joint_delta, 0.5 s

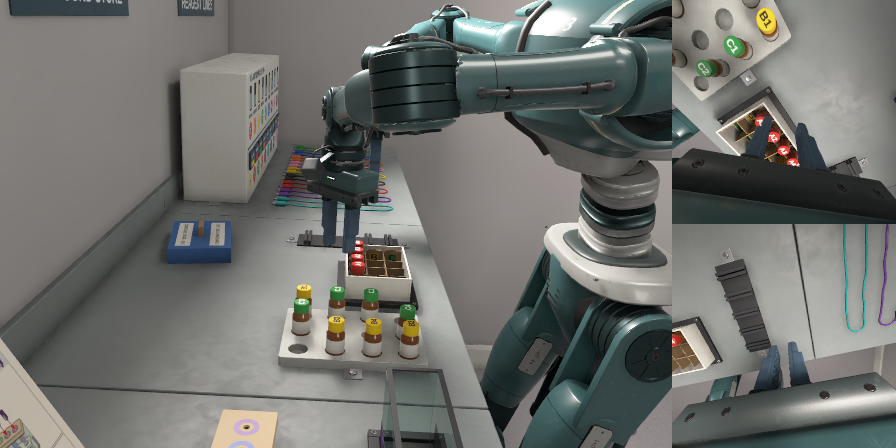R joints 106 68 -117 129 -92 78 -120, 344 -267 138, -1 0 -100, -1 -100 0, 13. L joints 87 22 -102 102 -96 78 -53, 409 38 90, 0 -1 -100, 71 -70 0, 34. Torso joints 469. Base. Camera 414 942 426, 0 -95 -32, -100 -2 5

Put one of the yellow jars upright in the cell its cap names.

L505643496490510492341500
